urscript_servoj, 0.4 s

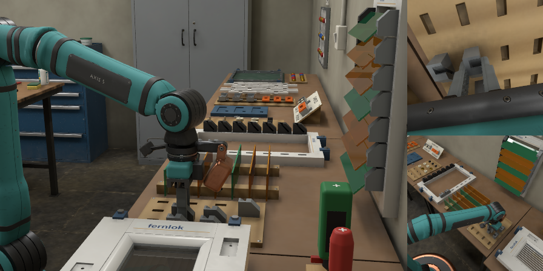R joints 36 -4 111 0 72 -18, 503 -317 38, 0 0 -100, 30 95 0, 21. Base. Camera 393 -1343 483, 14 96 -26, 99 -15 -1
servoj([0.6244, -0.0670, 1.9455, 0.0043, 1.2615, -0.3218])
rq_move(207)
set_base([0.000, 0.000, 0.0000])

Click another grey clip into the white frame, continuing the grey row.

servoj([0.6113, -0.0883, 1.8458, 0.0040, 1.3818, -0.3082])
rq_move(255)
